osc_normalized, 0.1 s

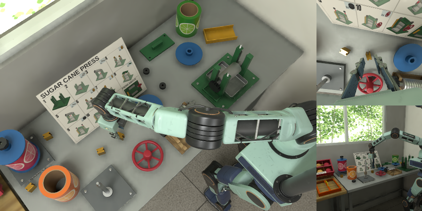R 479 421 863, -1 -1 -100, 46 -89 0, 35. Base. Camera 73 539 1982, 32 -25 -91, -64 -77 -1

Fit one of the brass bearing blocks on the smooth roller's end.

[0.000, 0.000, 0.000, 0.000, 0.000, 0.000, 0.50, 0.000, 0.000, 0.000]
